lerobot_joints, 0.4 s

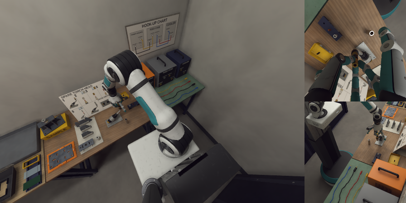R joints -19 44 98 0 39 -71, 585 180 219, -1 0 -100, 1 100 0, 10, tips 0 -12 146, 90 -29 145, 8 10 147, -8 12 146, -100 -32 140. Torso joints 892. Base. Camera 5 154 1006, 49 -27 -83, -48 -88 0
{"j1.pos": -18.7, "j2.pos": 44.1, "j3.pos": 97.6, "j4.pos": 0.3, "j5.pos": 38.6, "j6.pos": -71.2, "grip.pos": 6, "thumb_x.pos": 0.0, "thumb_y.pos": -12.3, "thumb_z.pos": 145.6, "index_x.pos": 90.4, "index_y.pos": -29.4, "index_z.pos": 144.8, "middle_x.pos": 7.8, "middle_y.pos": 9.7, "middle_z.pos": 146.5, "ring_x.pos": -7.9, "ring_y.pos": 12.1, "ring_z.pos": 145.7, "little_x.pos": -99.7, "little_y.pos": -32.3, "little_z.pos": 140.2, "t1.pos": 891.7, "forward.pos": 0.0, "left.pos": 0.0, "turn_left.pos": 0.0}

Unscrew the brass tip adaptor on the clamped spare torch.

{"j1.pos": -18.7, "j2.pos": 44.0, "j3.pos": 97.7, "j4.pos": 0.1, "j5.pos": 38.2, "j6.pos": -120.2, "grip.pos": 0, "thumb_x.pos": 0.0, "thumb_y.pos": 1.8, "thumb_z.pos": 136.8, "index_x.pos": 90.0, "index_y.pos": -29.2, "index_z.pos": 145.0, "middle_x.pos": -2.2, "middle_y.pos": -0.3, "middle_z.pos": 138.5, "ring_x.pos": -1.9, "ring_y.pos": 1.0, "ring_z.pos": 138.7, "little_x.pos": -99.5, "little_y.pos": -32.2, "little_z.pos": 140.6, "t1.pos": 891.7, "forward.pos": -0.1, "left.pos": 0.1, "turn_left.pos": 0.0}
